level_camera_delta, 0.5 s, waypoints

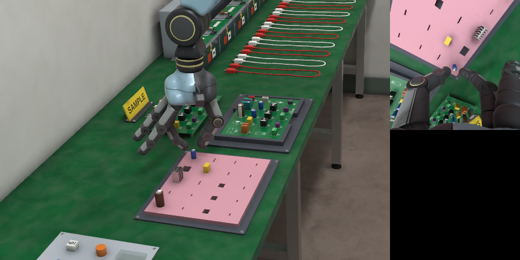R -66 689 1312, -6 100 -1, -98 -6 -17, 18, tips 0 -22 176, 30 116 165, 0 19 178, -30 123 159. Camera 736, -4 45 89, 100 9 0

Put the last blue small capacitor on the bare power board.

R499520501501500500499t500500500i500506494m500500500r500503497
